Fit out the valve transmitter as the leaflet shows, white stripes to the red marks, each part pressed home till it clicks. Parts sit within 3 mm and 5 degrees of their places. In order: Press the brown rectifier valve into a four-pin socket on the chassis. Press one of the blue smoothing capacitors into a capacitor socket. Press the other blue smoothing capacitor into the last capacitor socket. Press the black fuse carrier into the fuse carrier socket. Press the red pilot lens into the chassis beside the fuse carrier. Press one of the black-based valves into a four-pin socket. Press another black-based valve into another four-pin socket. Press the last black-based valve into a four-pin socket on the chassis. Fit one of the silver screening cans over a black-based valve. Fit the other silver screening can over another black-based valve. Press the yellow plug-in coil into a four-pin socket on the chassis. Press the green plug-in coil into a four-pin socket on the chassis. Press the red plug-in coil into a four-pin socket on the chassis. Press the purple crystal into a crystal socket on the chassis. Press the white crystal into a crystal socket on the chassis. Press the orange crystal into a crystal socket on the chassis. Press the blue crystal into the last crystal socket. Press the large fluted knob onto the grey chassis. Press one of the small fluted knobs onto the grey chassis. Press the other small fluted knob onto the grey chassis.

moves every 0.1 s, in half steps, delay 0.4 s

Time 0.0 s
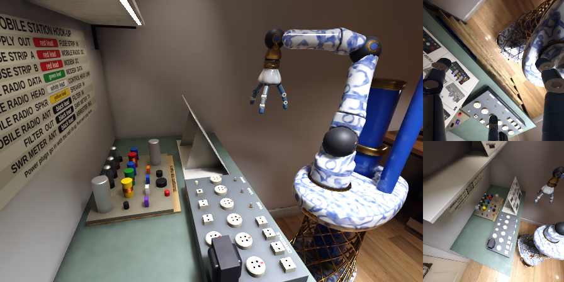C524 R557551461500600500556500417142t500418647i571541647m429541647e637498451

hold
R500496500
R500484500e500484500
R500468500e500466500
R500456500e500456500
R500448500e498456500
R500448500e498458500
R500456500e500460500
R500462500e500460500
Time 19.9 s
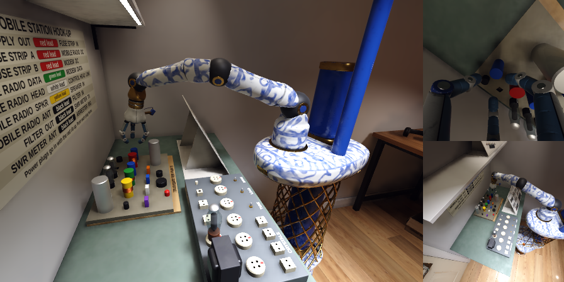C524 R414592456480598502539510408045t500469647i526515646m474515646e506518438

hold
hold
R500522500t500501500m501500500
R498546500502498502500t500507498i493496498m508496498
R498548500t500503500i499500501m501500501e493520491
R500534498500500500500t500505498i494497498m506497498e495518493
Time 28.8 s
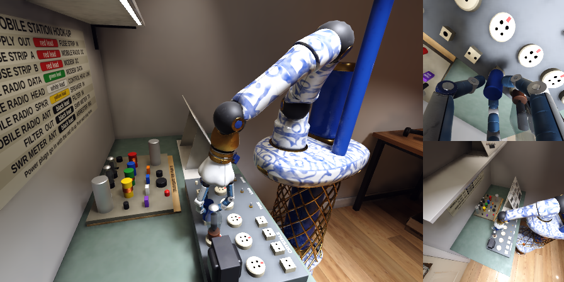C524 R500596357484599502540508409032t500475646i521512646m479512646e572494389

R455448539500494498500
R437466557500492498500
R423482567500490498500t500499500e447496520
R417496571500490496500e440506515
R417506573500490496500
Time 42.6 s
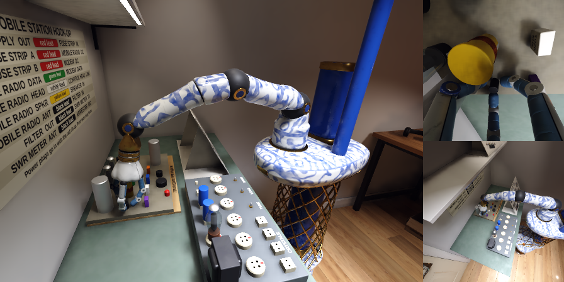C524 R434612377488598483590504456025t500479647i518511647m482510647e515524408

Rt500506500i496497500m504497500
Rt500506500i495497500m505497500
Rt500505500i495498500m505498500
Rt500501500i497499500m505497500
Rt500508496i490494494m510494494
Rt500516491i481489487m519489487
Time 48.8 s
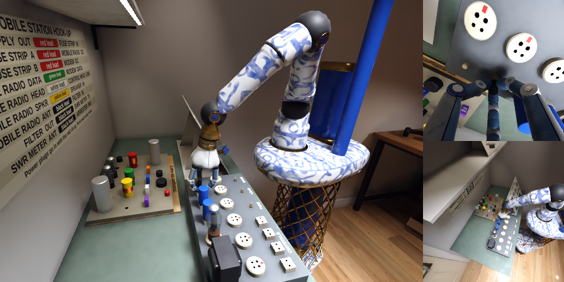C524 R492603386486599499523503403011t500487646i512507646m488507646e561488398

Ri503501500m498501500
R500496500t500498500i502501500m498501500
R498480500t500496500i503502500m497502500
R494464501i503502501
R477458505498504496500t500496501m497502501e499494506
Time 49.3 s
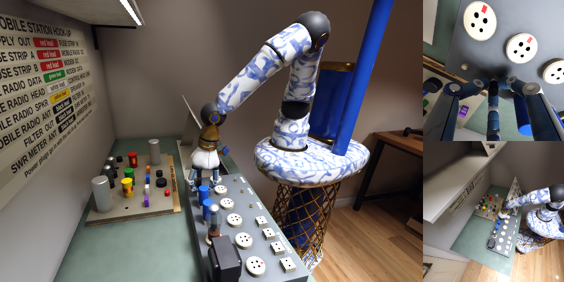C524 R492603386486599499523503403017t500484646i514508646m485508646e561488398

R454458511499508494500
R432474516499512492500
R419492521499514488500
R413510520499514488500
R417524520499512490500
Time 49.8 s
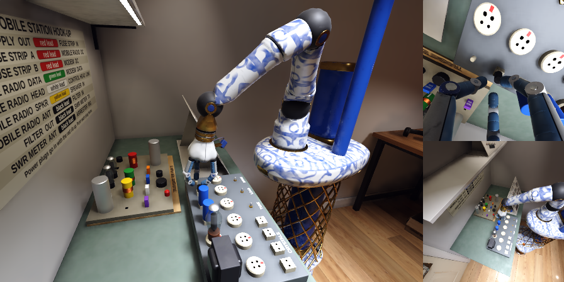C524 R487594388489599499521502402026t500479646i518510646m481510646e560487399

R436542516499510492500e430558494
R456552513498508496500e448552494
R475550507e468538496
R490538503
R498520502500500500500
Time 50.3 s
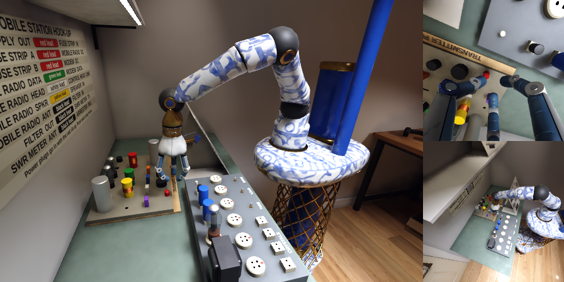C524 R466598393499600501509501400027t500478647i518510646m481511647e540500398

hold
hold
hold
hold
R500516500
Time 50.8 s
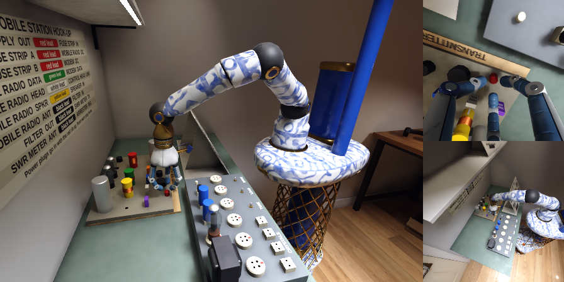C524 R463606394501600500507500400027t500478647i518510646m481511647e535506397

R498530500
R498530500
R500520500
R500514502
R500510502
R500506500
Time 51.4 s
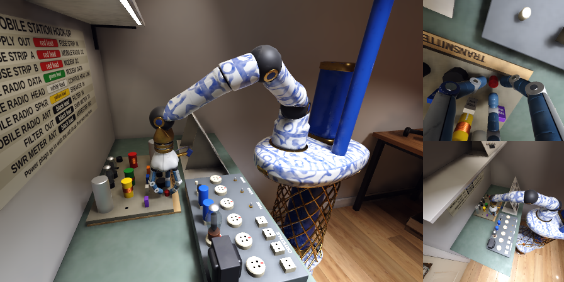C524 R463610393500600500507500400027t500478647i518510646m481511647e534508397

hold
hold
hold
Rt500505500i496498500m505498500
hold
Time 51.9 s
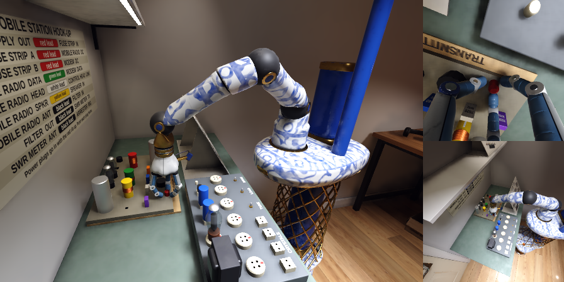C524 R463614393500600500507500400027t500478647i518510646m481511647e532510397

Rt500505500i496498500m505498500
Rt500505500i496498500m505497500
Rt500505500i496498500m504497500
Rt500505500i496497500m505497500
Rt500504498i495497497m506496497
Rt500512493i485491490m516491490
Rt500519488i476486483m524486482
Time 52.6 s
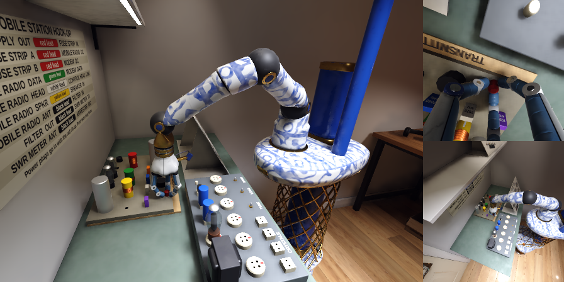C524 R463613393500600500507500400015t500485647i514508647m487508647e532510397

Rt500521487i475485481m525485480
R500490500i476486483m524485482
R502472500i476485482
R516458504500498502500m522484483
R535452510500494500500
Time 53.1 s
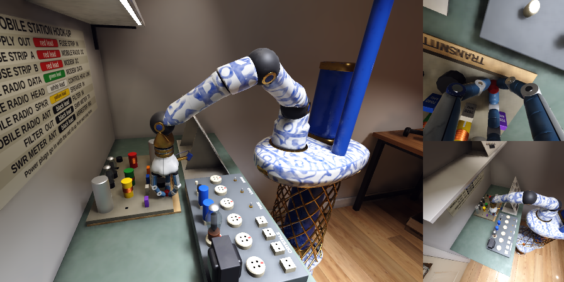C524 R463614393500600500507500400011t500486646i512507646m489507646e532510397

R555454515500490500500e546448505
R570464520500486498500e553444508
R576476521500486498500e553446512
R574486521502486498500
R562496517502488498500
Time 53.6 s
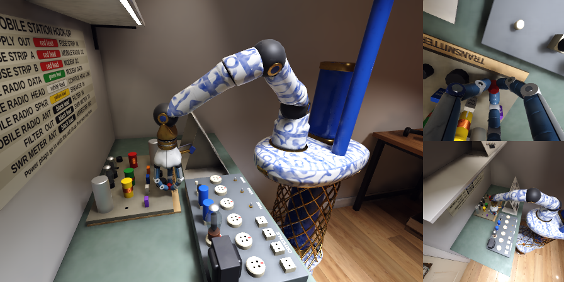C524 R466606394500600500509500400010t500487646i512507646m490508646e537503398

R543508513502492498500
R523512507500496498500
R510506503
Rm521483483
hold
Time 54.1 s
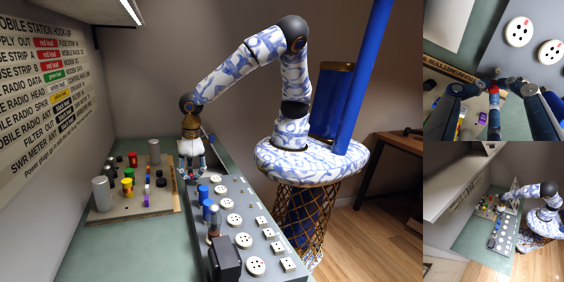C524 R485600400499600500522500402010t500487646i512507646m490508646e550489402

R500500500
R500504500502500500500
R502508500504498500500
R502508500504498502500
hold
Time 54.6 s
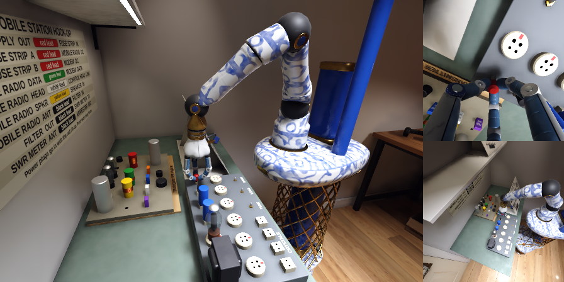C524 R488602401500600500523500403010t500486646i512507645m490507646e551488402

hold
hold
R500504500502500500500i477485483
R500506500502500502500
hold
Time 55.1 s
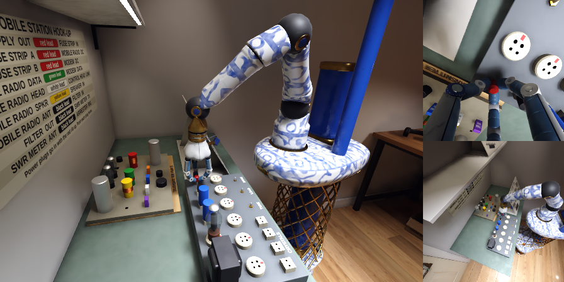C524 R488603401499600502524502403010t500486646i512507645m490507646e551489401

R500502500
R500502500
R500502500
R500504500
R500506500
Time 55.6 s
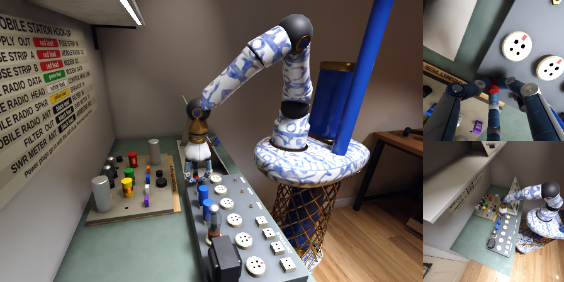C524 R488604401498600503524503403010t500486646i512507645m490507646e552490400

R500504500m521483483
hold
hold
R500508500
R500516500
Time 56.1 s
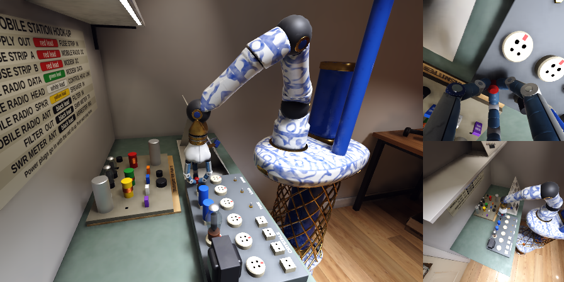C524 R488605401498600503524503403010t500486646i512507645m490507646e551490400

R498518500
R500518500i478485484m521483483
R500518500
R500516502i477486484m524486483
R500506502
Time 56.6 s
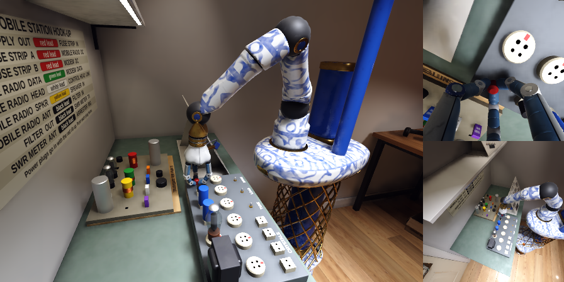C524 R488607400498600502524503403010t500486646i511507645m489506646e550491400

R500496502500500498500
R500496500
hold
R500498500
hold
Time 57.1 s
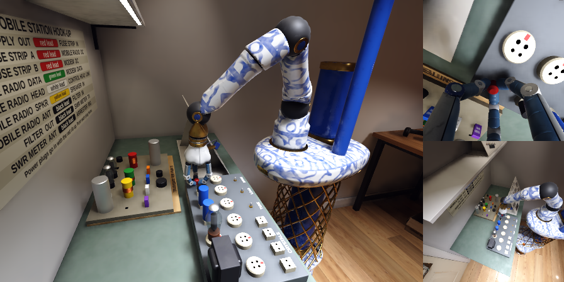C524 R488607401498600502524503403010t500486646i511507645m490507645e550491400

R500500500
R500506500i476486483
R500514502e497512490
R500518502e495514489
R500522500e491514491
R500524500e491512493
R500520500e493510495
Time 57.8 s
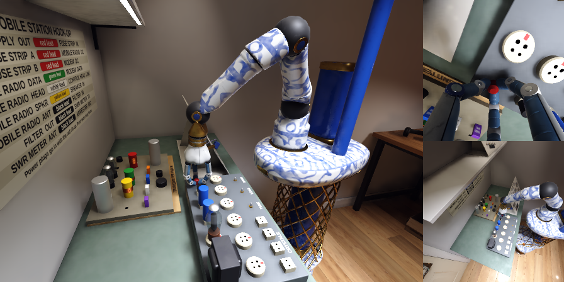C524 R488607400499600502524503403010t500486646i512507645m490507645e550491400

R500508500
R500496500
R500494500
hold
hold
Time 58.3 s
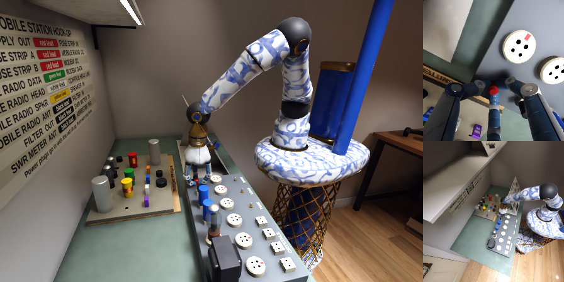C524 R488607400498600502524502403010t500486646i511507645m490507645e550492399

hold
R500508502
R500518502
R500522500
R500528500
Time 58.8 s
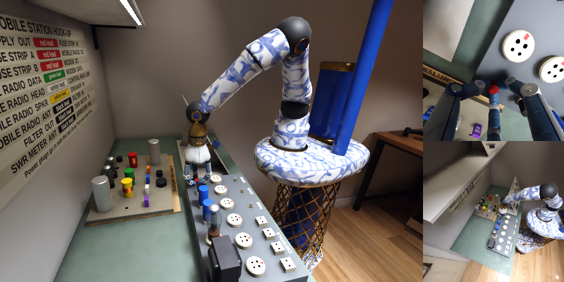C524 R488606400499600502524503403010t500486646i511507645m490507646e551491400

R500530500
R500526500
R500512500
R500496500
R500492500
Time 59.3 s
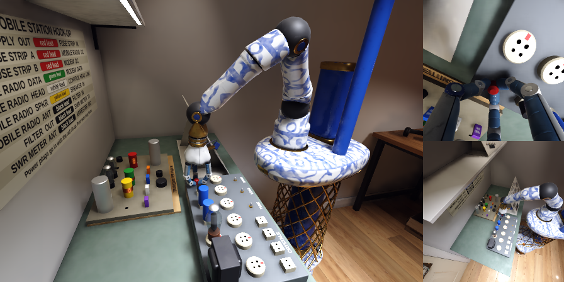C524 R488607401498600502524502403010t500486645i511507645m490507645e550491399

hold
hold
hold
R500510500
R500522500
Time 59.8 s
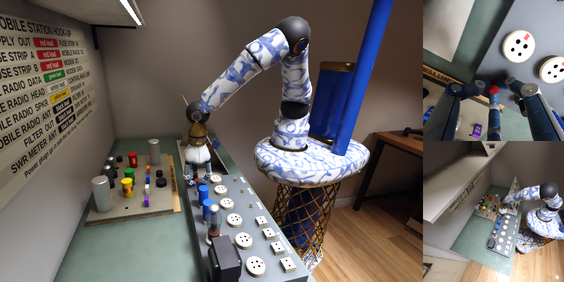C524 R488606401499600502524503403010t500486646i512507645m490508645e550491400

R500526500
R502534502
R502536500502500498500
R502532500
R500514500e499510492
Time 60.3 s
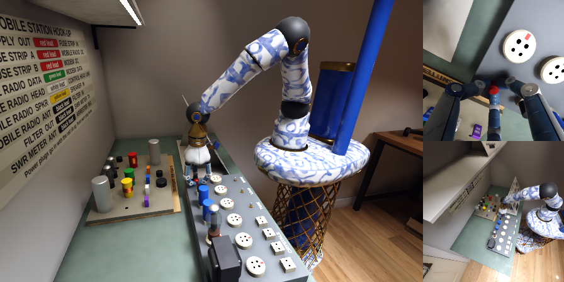C524 R488607400498600502524502403010t500486645i511507645m490507645e550491400

R500496500e506500497
R500492500e506498501
Re502498500
hold
hold
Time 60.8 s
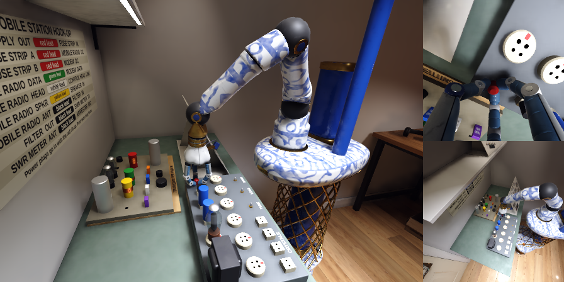C524 R488607400499600503524503403010t500486645i512507645m490508645e550492399

R500494500
R500488500
R500484500
R500486500
R500492500
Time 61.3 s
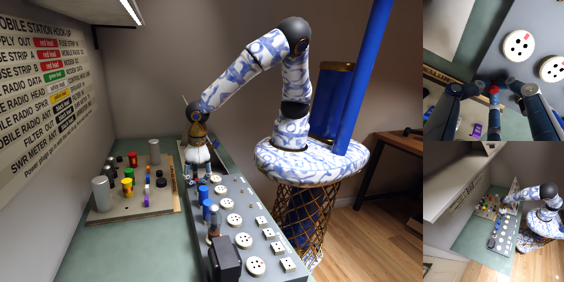C524 R488606401499600503524503403010t500486645i512507645m490508645e551491400

hold
hold
R500502502500500502500
R502506502
R502506502500500502500
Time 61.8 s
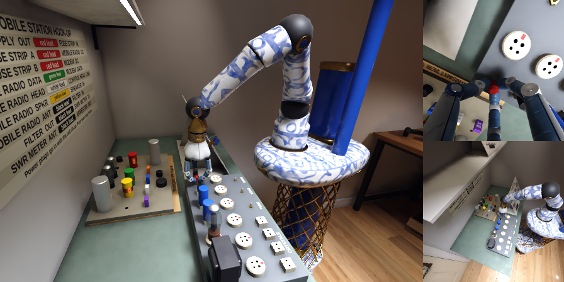C524 R488603401499600503524503403010t500486646i512507645m490508645e552490400

R500504500
hold
R500502498
R500504500
R500506502
hold
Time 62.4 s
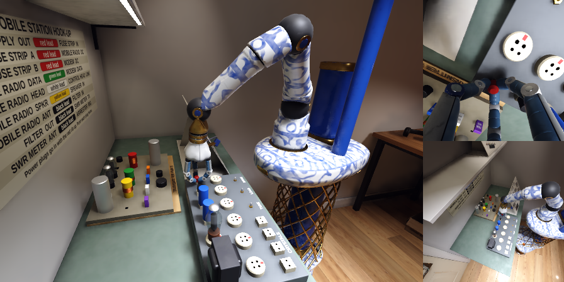C524 R488604401497600503524503403010t500486646i512507645m490508645e552490400

hold
hold
R500510500
R500520500
R500520500
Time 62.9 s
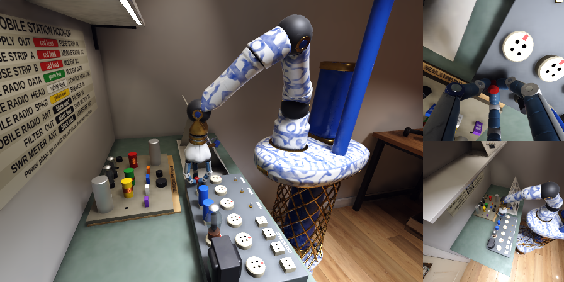C524 R488605401497600503524503403010t500486645i512507645m490508645e551490400

R502518500
hold
R500518502
hold
hold
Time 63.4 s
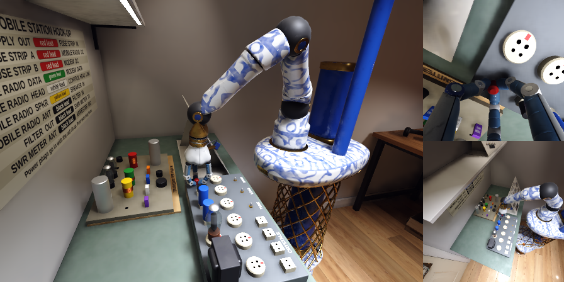C524 R488607401497600502524503403010t500486645i511507645m490508645e550491400

R500512500
R500506500
R500500500
R500498500
R500496500
hold
R500496502
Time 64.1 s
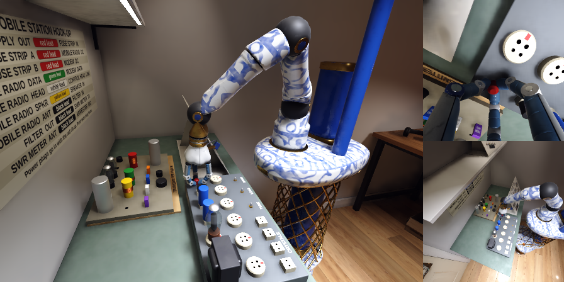C524 R488607401497600503524503403010t500486645i512507645m490508645e550491400

hold
hold
hold
R500502500e501504494
R500504500e499506494
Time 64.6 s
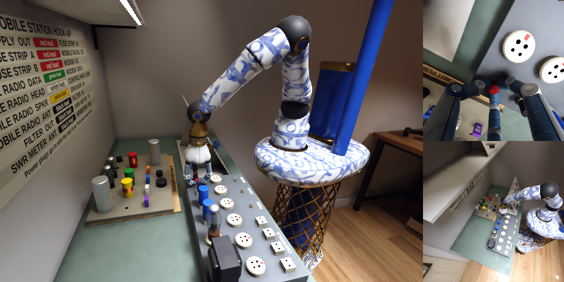C524 R488606401497600503524503403010t500486645i512507645m490508645e551490400

Re498504498
hold
R500500502
hold
Rt500515492i481489488m518488488
Rt500505498i493496497m506496497
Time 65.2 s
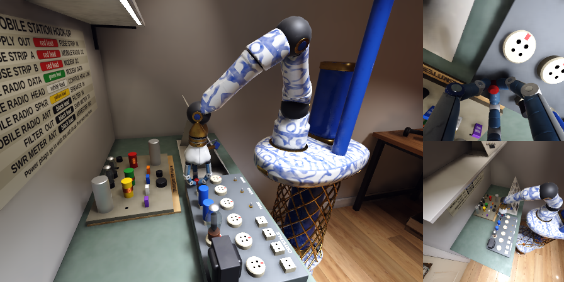C524 R488607401497600503524503403010t500486645i512507645m490508645e551491400

Rt500499500i501500500m499500500
Rt500499500i501501500m499501500
Rt500498500i501501500m499501500
Rt500498499i501501499m499501499
Rt500497499i503501499m497501499
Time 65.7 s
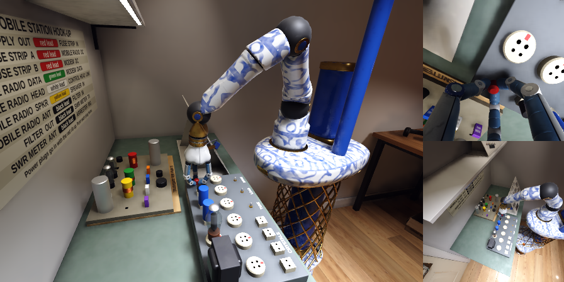C524 R488607401497600503524503403012t500486646i512507646m490508646e551491400

Rt500498500
Ri502501500
Rt500499501i501501501m497501501
Rt500498500i501501501m497500501
Rt500498500m497500501
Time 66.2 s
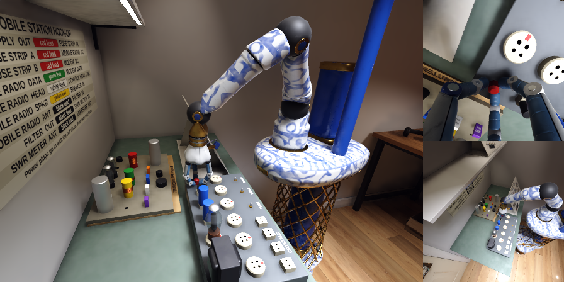C524 R488607401497600503524503403018t500482645i515509645m487510645e551491400

Ri501500501
Ri502500501
hold
Ri502501501
R500496500
R500494500t500500501i502501502
R500494500i501500501
hold
Ri499500499
hold
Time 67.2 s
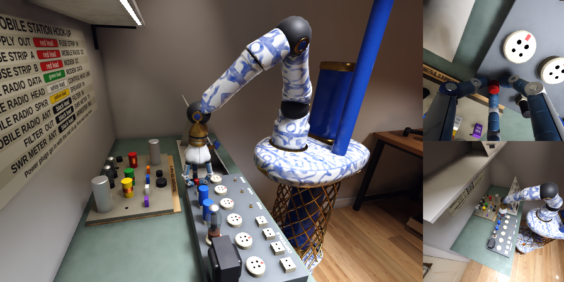C524 R488606401497600503524503403025t500480646i518510646m483510646e551491400

Rt500503500i496498500m501499501
Rt500506500i496497500m503498501
Ri496497500
Rt500506500i495497500m505497500
Rt500506500i495497500m505497500
Rt500501500i499500500m505497500
Rt500505497i493496496m506496496
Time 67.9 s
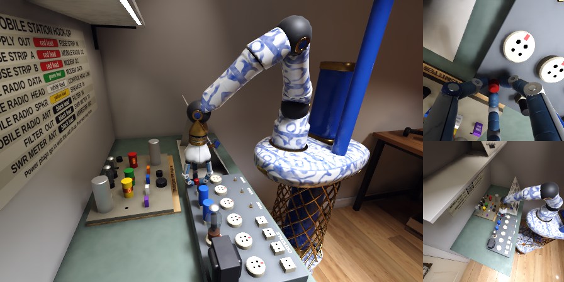C524 R488606401497600503524503403021t500482647i516509647m483510647e551490400

Rt500513492i483490489m516490489
Rt500517490i479488486m519489486
Rt500515492i480489487m519489488
Rm518490489
hold
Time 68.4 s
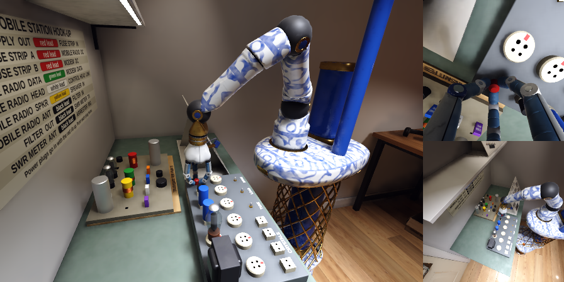C524 R488606401497600503524503403014t500486647i514508648m487508648e551490400

hold
R500510500
R502518498
R502514498
R502510500t500516491i478488486m520490487
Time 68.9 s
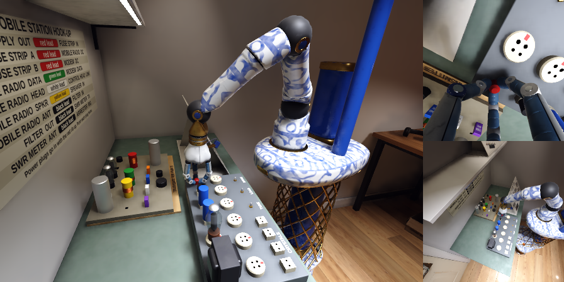C524 R488606401497600503524503403011t500488646i513507647m488507646e551490400

R500500500t500519489i477487484m523489485
R500490498t500521488i474485482m525488483
R500488498
Rt500519489i476486484m523489485
Rt500521488i474485481m525488483
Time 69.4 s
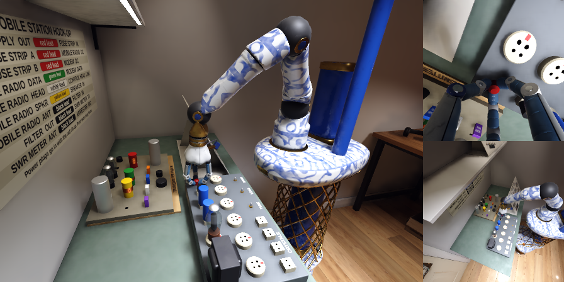C524 R488607401497600503524503403010t500488646i512507646m488506646e551491400

hold
Rt500516491i479488487m519491488
Rt500506497i492496496m507497496
Rt500499500i500501500m499500500
Rt500499500i501501500m499501500
Rt500499499i501501499m499501499
Rt500499499i501501499m498501499
Rt500495499i504503499m495503500
